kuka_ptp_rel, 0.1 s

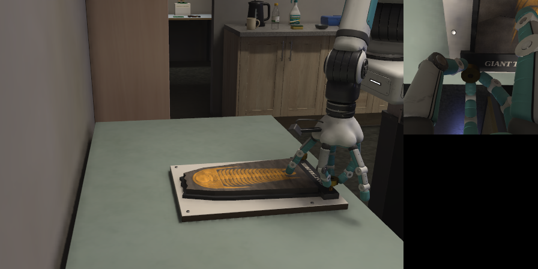R joints -48 31 124 0 25 -170, 346 314 910, 0 0 -100, -80 -60 0, 25, tips 0 -21 146, 92 -30 144, 12 16 146, -12 16 146, -89 -29 145. Torso joints 762. Base. Camera 778 1144 1332, -15 -93 -34, -99 16 1

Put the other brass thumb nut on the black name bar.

PTP_REL {A1 -0.01, A2 0.22, A3 -0.03, A4 0.00, A5 -0.18, A6 0.01}
GRIP(10.1)
